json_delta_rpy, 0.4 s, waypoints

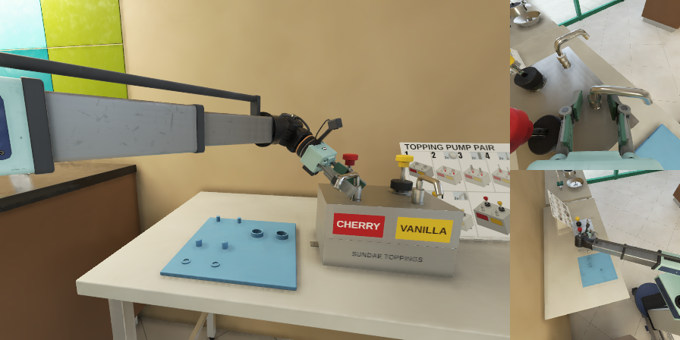R 647 596 961, 71 -44 -55, -57 -82 -7, 42. Base. Camera 507 38 1100, -16 97 -19, 99 16 1

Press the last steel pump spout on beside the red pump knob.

{"arm": {"position": {"x": 0.8, "y": -0.7, "z": -0.6}, "grip": 0.02}, "base": {"forward": -0.1, "left": 0.0, "turn_left": 0.0}}
